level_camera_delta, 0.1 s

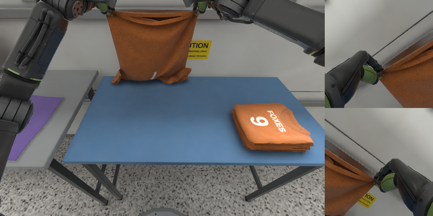R 124 139 612, -10 72 69, -10 -70 71, 0, tips 17 35 124, 21 49 125, 4 46 125, -13 47 122, -28 48 110. L -185 141 615, 9 72 69, -9 70 -71, 0, tips 16 -35 123, 22 -49 125, 6 -48 126, -12 -47 122, -27 -48 109. Base. Head 0 47. Camera 1268, 0 73 68, 100 0 0

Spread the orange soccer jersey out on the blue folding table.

R530501489498500500500t503535482i497477488m501491495r500501500 L530501490498501501500t504464482i497522489m499512493r500500500l500500500 B500500500 E499500
